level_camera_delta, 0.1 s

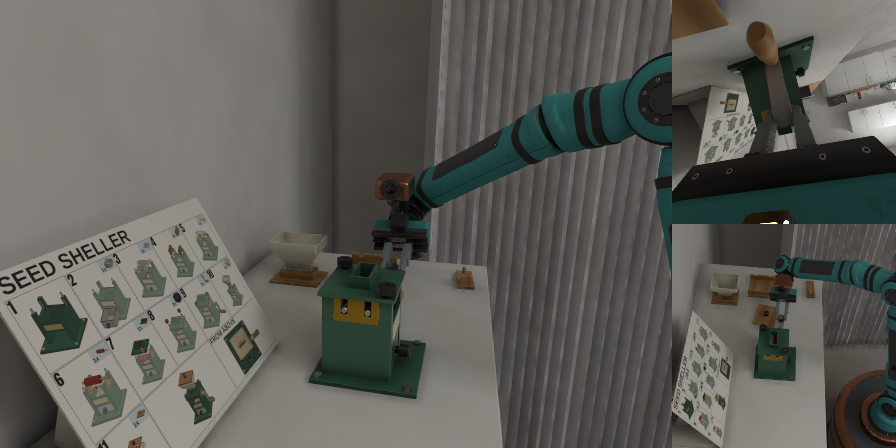R 111 325 909, -26 42 -87, 95 -5 -31, 23. Camera 446, 0 25 97, 100 -1 0

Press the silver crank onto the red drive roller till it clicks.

R487499477501494505477
